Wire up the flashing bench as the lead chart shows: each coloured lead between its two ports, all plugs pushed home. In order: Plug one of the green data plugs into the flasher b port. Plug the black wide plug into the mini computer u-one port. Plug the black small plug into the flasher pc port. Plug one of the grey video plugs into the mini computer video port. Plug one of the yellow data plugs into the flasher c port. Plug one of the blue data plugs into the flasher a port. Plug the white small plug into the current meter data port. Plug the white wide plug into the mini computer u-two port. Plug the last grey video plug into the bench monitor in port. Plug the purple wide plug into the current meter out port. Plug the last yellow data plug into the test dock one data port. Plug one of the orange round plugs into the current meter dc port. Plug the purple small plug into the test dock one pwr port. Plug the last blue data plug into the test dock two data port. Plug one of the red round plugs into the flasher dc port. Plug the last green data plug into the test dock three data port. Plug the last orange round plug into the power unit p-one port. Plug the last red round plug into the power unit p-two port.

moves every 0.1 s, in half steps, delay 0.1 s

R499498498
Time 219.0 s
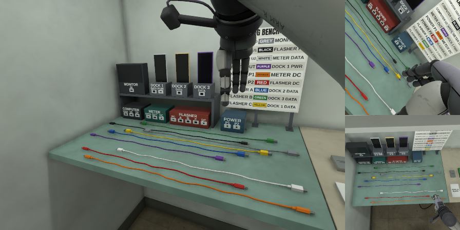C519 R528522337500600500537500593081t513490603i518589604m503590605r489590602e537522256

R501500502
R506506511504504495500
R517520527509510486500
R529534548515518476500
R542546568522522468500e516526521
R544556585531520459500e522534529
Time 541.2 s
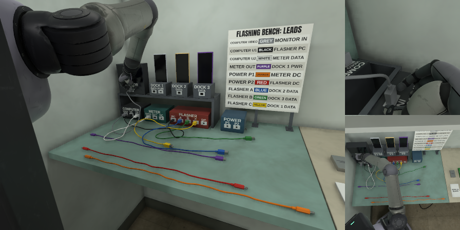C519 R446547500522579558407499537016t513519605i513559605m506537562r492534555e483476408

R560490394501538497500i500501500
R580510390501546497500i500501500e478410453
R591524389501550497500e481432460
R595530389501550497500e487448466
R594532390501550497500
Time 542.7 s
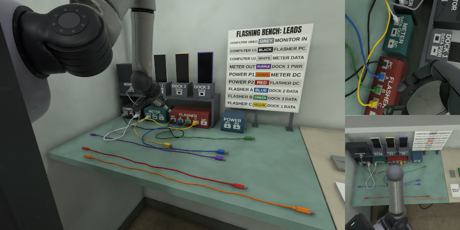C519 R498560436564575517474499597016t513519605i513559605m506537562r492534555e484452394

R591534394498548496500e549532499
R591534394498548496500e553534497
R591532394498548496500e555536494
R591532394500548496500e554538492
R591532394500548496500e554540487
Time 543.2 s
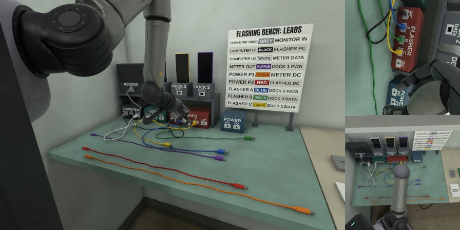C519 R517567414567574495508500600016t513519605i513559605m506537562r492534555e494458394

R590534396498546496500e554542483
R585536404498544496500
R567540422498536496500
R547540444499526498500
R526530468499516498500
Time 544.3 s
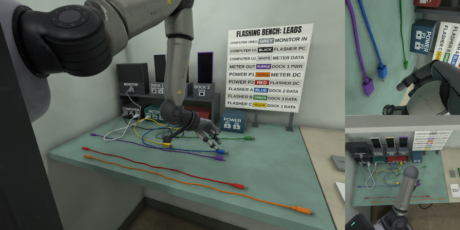C519 R537578392563572471542500591016t513519605i513559605m506537562r492534555e507471391

R501522502500496500500
R502540504t500504499i500498500
R502554504500496500500t500501500i500499500
R499554503500496500500
R498546501
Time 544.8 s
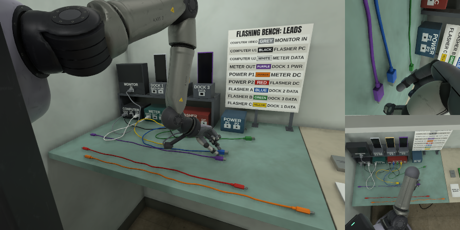C519 R537584393563572473540500592014t513521604i513558605m506537562r492534555e510477391

R498530501e518534491
hold
hold
hold
R500500500
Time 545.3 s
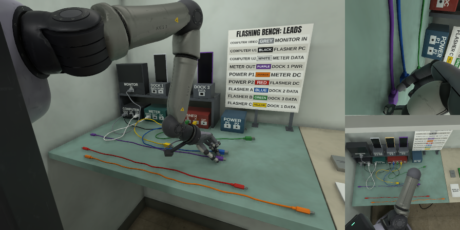C519 R537589393564572473539500592014t512521605i513558605m506537562r492534555e513483390

hold
Rt500505500i500497500
Ri500496500
R499500498t500506500
Rt500506500i500495500
Rt501505500
Rt501506500i501495500
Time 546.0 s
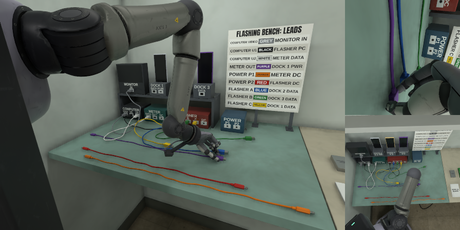C519 R537589393564572473539500592006t512527605i513555605m506537562r492534555e513483390

Rt501502499i501498499
Rt501508497i501491497
Rt502514495i503484495m500500497r500500498
Rt502518493i503481493
Rr500500497
R497494499m500500497
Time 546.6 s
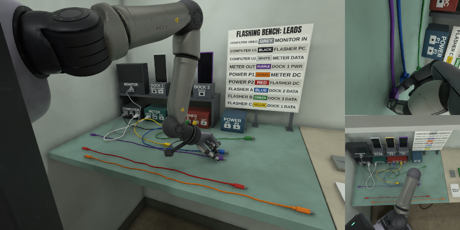C519 R537589393564572473539500592003t512530604i513553605m506537560r492534554e513483390

R497490499t502516494i503484494r500500498
R498482501t502514495i503485495m500500497r500500498
R498476501t501508497i502491497m500500497r500500498
R499472498t501507498i501492498r500500498
R499470498m500500498r500500498
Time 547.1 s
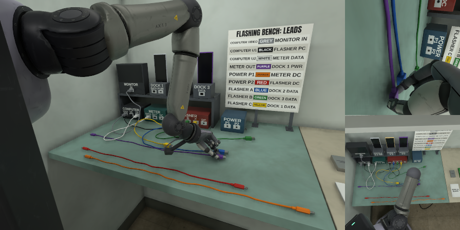C519 R537587393564572473539500592003t512529604i514553605m506537556r492534551e512481390

R499474498m500500498r500501498
R498478501
hold
R498492501
Rm500501500r500501499
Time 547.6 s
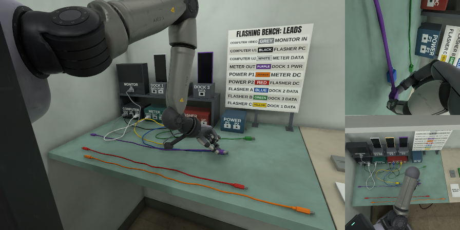C519 R537583393564572473539500592004t512529604i513553605m506537553r492535548e510476391

hold
hold
R497494506500490500500
R495492512500480500500
R494488519500468500500
R495484525500458500500
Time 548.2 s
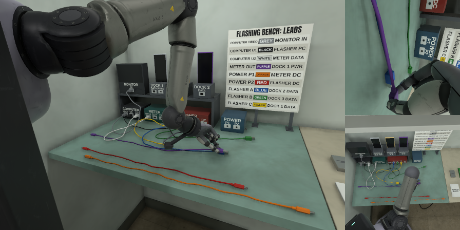C519 R537582394565572476535500594004t512529604i513553605m506538553r492536547e509476391

R494482528500452500500
R493482531500450500500e492486502
R493482531500450500500
R493482531500450500500
R496482531500448500500
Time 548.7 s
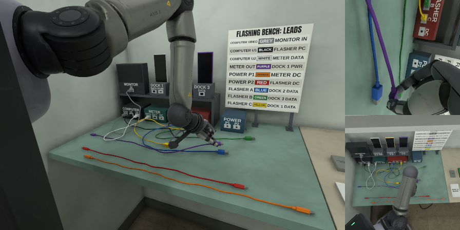C519 R536579400569572497504500600004t512529604i513553605m506538553r492536547e507473392

R496482531500448500500
R496482531500448500500
R495482530500448500500
R496480531500448500500
R496482531500448500500
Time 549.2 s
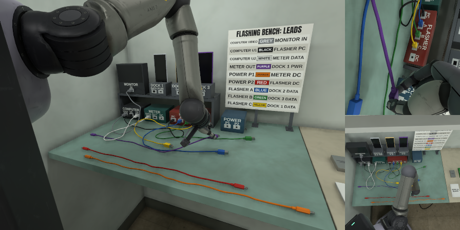C519 R535576407566572521469500595004t512529604i513553605m506538553r492536547e505471394

R496482531500448500500
R496482531500450500500
R493482533500450500500
R485482540500450500500
R461486554500454500500
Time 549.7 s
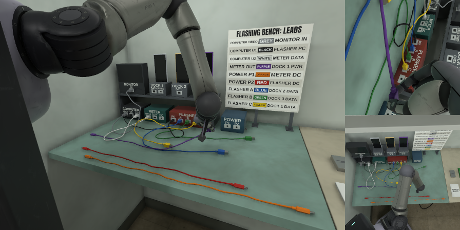C519 R534572414554572543438500578004t512529604i513553605m506538553r492536547e503471395

R435492570500458500500e473488517
R408498582500470500500e460488523
R392500588500478500500e452484525
R384502588501484502500
R381504587500486500500
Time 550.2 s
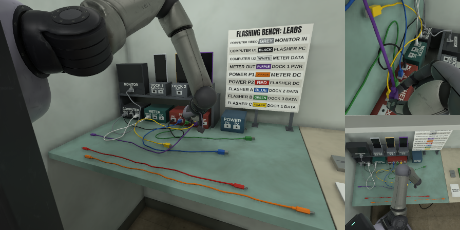C519 R521571428541572555419500559004t512529604i513553605m506538553r492536547e496469399

R381504587500488500500
R381504587500488500500
R380504585500488500500
R380504585501488502500
R381504587501488502500
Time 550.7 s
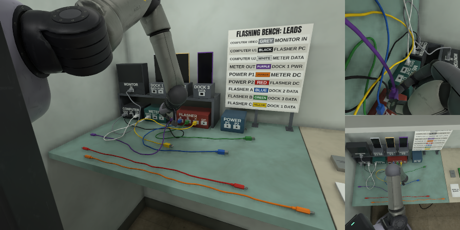C519 R498572446536573559414500552004t512529604i513553605m506538553r492536547e484467405

R383506586500488500500t502508498
R388510588500488500500
R401514588500490500500t502510497i501490497
R434520582500492500500t502512496i501488496
R466522569t502514495i502486495
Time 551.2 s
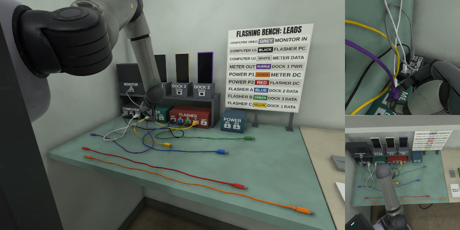C519 R475574464531573562410500544004t513529605i513553605m506538553r492536547e471470409

R490516546t502516494i503485494
R499508523t502517494i503483494
Rt502511496i502488496m500500499
Rt501508498i500492498
Ri501492498
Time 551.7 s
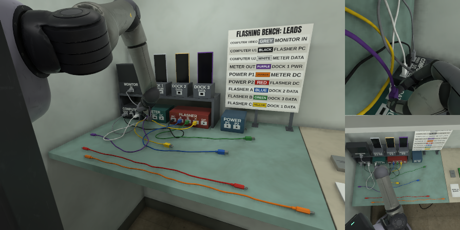C519 R471578473530573562410500543004t513529604i513552605m506538553r492536547e469475411

hold
hold
R502510504
R506530511
R509538522
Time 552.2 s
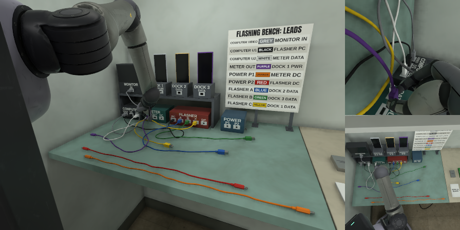C519 R471578473529573562410500543004t513529605i513553605m506538552r492536547e469476411

R514530531
R513514529501500502500
hold
hold
R500498500500500500500
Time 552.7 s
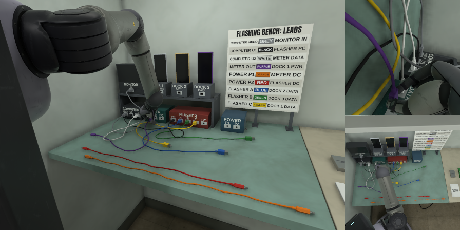C519 R473583478529573562410500543004t513529605i513553605m506538552r492536547e471483413

hold
hold
R499500503502500499500
R501500506504498495500
R502500508
R503498510
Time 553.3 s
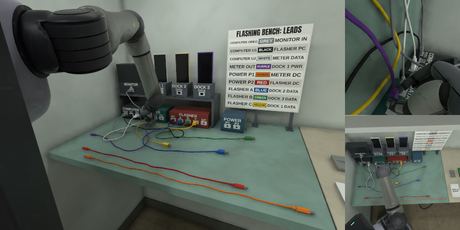C519 R474584479529572563409500543004t513529605i513553605m506538552r492536547e471483413

R505498509
R505498509
R505498509t500509497i501490497
R503498510t499511496i501488496
Rt500513495i502487495
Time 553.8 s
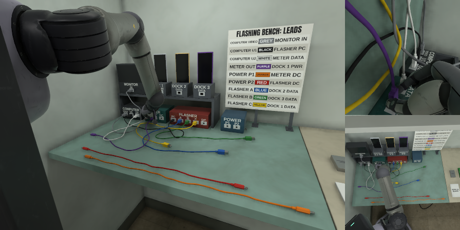C519 R474584481530571564409501542004t514529605i513553605m506538552r492536547e471485413

Rt500514495i503485495
R503500505t500516494i503484494
Rt500518493i503482493
hold
hold
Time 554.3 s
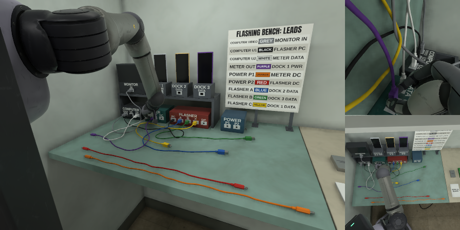C519 R474583481530571563409501542003t514529604i514552605m506538552r492536547e471485413

hold
hold
hold
R501498506t500519493i501480492
R502500508t500520492i501480491
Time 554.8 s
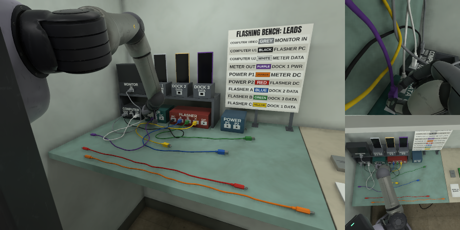C519 R475584481530571563409501542003t514529604i516552605m506538552r492536547e471485413

R503500510
R500500509t502521491i495481491
Rt509519492
Rt514517494i494483492
Rt516519493i500481492
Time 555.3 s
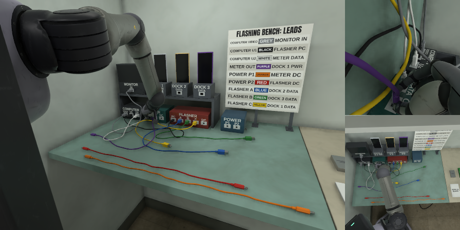C519 R475584482530571563409501542002t505530603i514550604m506538552r492536547e471485413

Ri503483494
hold
Rt505521491i494479489
Rt505519492i499478490
Ri503480491
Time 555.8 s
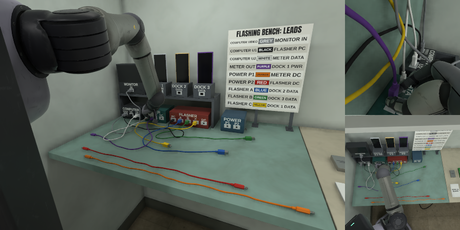C519 R475583482530571564409501542003t517530604i513552605m506538552r492536547e471485413

R501500497
R496500493t500520492i500479491
R493500490
R492500489
R494498489i504482493
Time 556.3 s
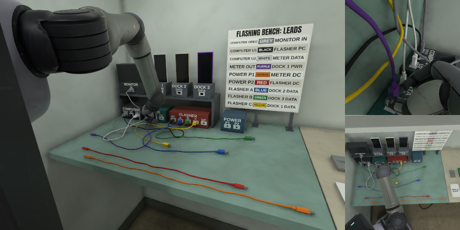C519 R475584482530571564409501542003t517529604i513552605m506538552r492536547e471485413

R494498489t500513496i502488496r500501499
Rt498509497i501492497
Ri500491497
hold
Rt499509497
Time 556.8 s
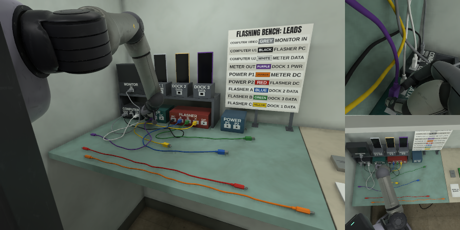C519 R474584480530571564409501542004t516529604i513553605m506538552r492537546e471484413

hold
hold
R498498496501498493500
R496498493502496483500
R494496492502494474500
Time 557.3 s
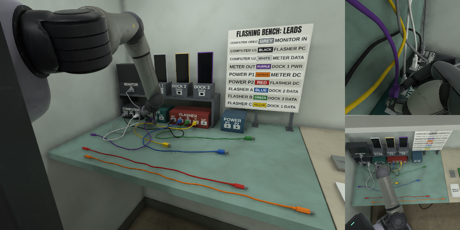C519 R474584480531571564409502541004t515529604i513553605m506538552r492537546e470484413

R493496490505492470500
R495498496503494476500t499509497
R499498498
R502498504
R503498505
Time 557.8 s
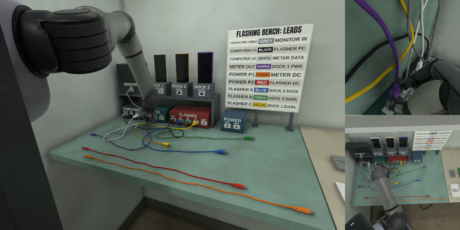C519 R474584479538564567409515538004t514529604i513553605m506538552r492537546e464483414

hold
R501498502
hold
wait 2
R499500503502504504500t499509498i502490497
R501500506503508505500
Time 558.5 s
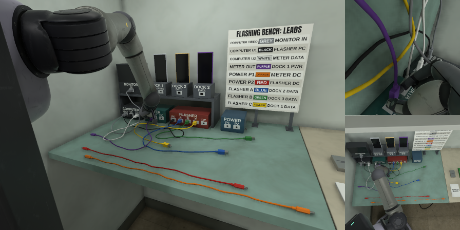C519 R474584480539564567409515538004t514529604i513553605m506538552r492537546e464484414

R502500508504508507500
R502498508
R503498510501502502500
R503498510
R504498512t502512496i501488496
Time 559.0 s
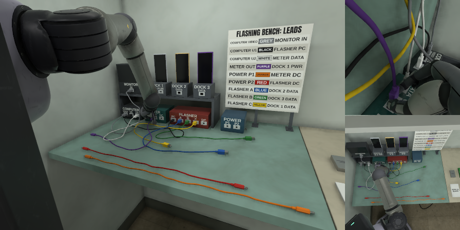C519 R475584482539564566410512542004t512528605i514552605m506538552r492537546e465485414

R504498512t502514495i502487496
Rt502517494i502485495
Rt501519493i502483494
Rt500520492i502481493
Rt500521491i503480492
